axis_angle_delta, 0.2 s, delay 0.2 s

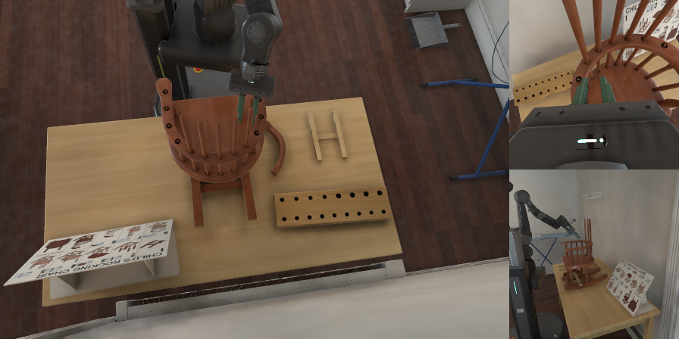R 219 -462 430, -3 -66 -75, -100 5 0, 22. Base. Camera 231 -891 1303, 3 32 -95, 99 12 7

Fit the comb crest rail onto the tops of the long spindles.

position: 0.0 0.0 0.6; rotation: 0.88 0.14 -0.45 0.1
base: 0.0 0.0 0.0
